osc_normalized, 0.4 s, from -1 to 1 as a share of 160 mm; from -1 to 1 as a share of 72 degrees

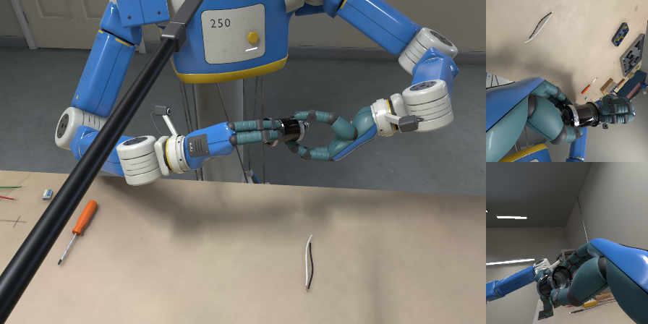R 534 -52 268, -15 96 -22, 68 26 69, 43, tips 16 17 124, 21 76 126, 4 76 125. L 528 9 255, -40 -89 22, -3 26 97, 38, tips 15 -19 124, 21 -71 125, 4 -73 125. Base. Camera 1058 -235 742, -69 19 -70, 27 96 0

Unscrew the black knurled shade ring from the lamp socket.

[-0.003, 0.004, 0.001, 0.110, -0.667, 0.137, 0.41, 0.000, -0.030, 0.008, 0.005, 0.019, 0.002, -0.004, 0.007, 0.000, 0.001, 0.000, -0.012, -0.049, 0.296, -0.068, 0.51, 0.000, 0.000, 0.000, 0.000, 0.000, 0.000, 0.000, 0.000, 0.000, 0.000, 0.000, 0.000]
